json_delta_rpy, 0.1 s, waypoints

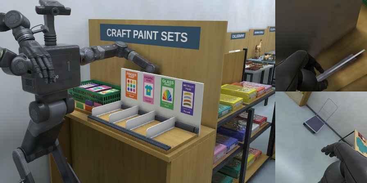R 382 -326 405, 0 0 -100, 100 0 0, 96, tips 15 -12 123, 21 106 124, 4 106 125, -13 107 122, -28 104 102. L 285 540 84, 5 43 -90, 10 90 43, 8, tips 15 -30 124, 15 -63 126, 6 -43 74, -10 -40 66, -22 -40 59. Base. Camera 1221 -883 613, -57 78 -26, 81 59 2

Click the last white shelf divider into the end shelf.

{"right": {"position": {"x": 0.2, "y": 0.4, "z": 0.1}, "rotation": {"roll": 0.0, "pitch": 0.1, "yaw": 0.0}}, "left": {"position": {"x": -0.4, "y": 0.3, "z": -9.3}, "rotation": {"roll": -0.1, "pitch": -0.2, "yaw": 0.1}, "thumb": {"thumb_x": 0.1, "thumb_y": 0.2, "thumb_z": 0.1}, "index": {"index_x": -0.1, "index_y": -0.7, "index_z": 0.0}, "middle": {"middle_x": -0.4, "middle_y": -0.2, "middle_z": -0.6}, "ring": {"ring_x": 0.0, "ring_y": 0.1, "ring_z": 0.0}, "little": {"little_x": 0.6, "little_y": -0.1, "little_z": -0.6}}, "base": {"forward": 0.2, "left": -0.4, "turn_left": 0.0}}
